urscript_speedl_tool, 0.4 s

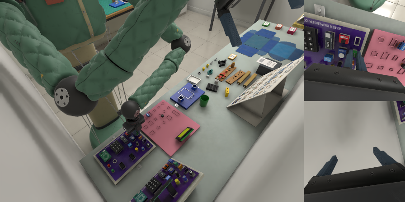R 190 156 308, 28 57 -77, -33 81 48, 110. L -137 828 478, 1 100 0, 72 0 69, 11. Camera 1649, -5 76 65, 100 6 0

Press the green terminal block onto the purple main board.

speedl(in_tool([0.001, -0.001, 0.005, 0.00, 0.00, 0.00]), a=5) # right
rq_move(0) # right
speedl(in_tool([-0.004, -0.003, -0.015, 0.00, 0.00, 0.00]), a=5) # left
rq_move(254) # left
